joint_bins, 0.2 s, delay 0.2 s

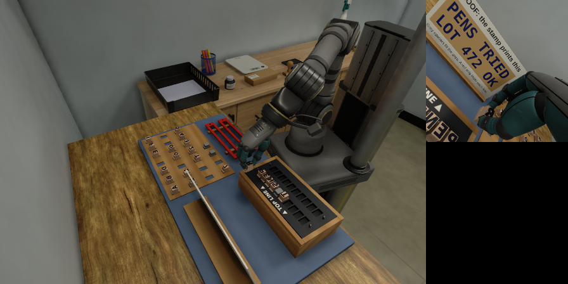R joints -19 -5 22 102 -27 51 38, 416 239 134, 7 -8 -99, 98 21 5, 1, tips 17 26 104, 18 51 105, 4 28 69. Torso joints 380. Base. Camera 601 609 550, -19 -73 -65, -96 27 -1

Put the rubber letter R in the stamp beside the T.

115 141 139 119 110 141 152 0 128 128 128 128 128 128 128 128 128 128 128 128 128
